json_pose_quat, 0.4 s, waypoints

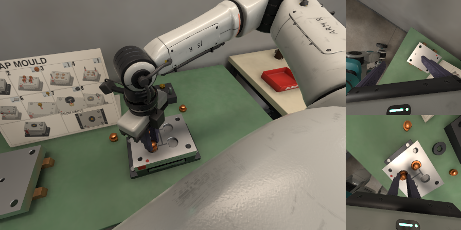R 356 -117 120, 0 0 -100, 44 -90 0, 23. L 370 330 271, 0 0 -100, 93 36 0, 128. Base. Head -34 50. Camera 133 -43 526, 53 -36 -77, -56 -83 0
{"right": {"position": [0.356, -0.117, 0.120], "rotation": [0.000, 0.975, 0.224, -0.001], "gripper": 0.023}, "left": {"position": [0.370, 0.330, 0.271], "rotation": [0.002, 0.564, 0.826, 0.001], "gripper": 0.128}, "base": [0.000, 0.000, 0.000], "head": [-0.598, 0.880]}

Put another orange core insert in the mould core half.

{"right": {"position": [0.356, -0.117, 0.103], "rotation": [0.000, 0.975, 0.220, -0.001], "gripper": 0.000}, "head": [-0.596, 0.880]}
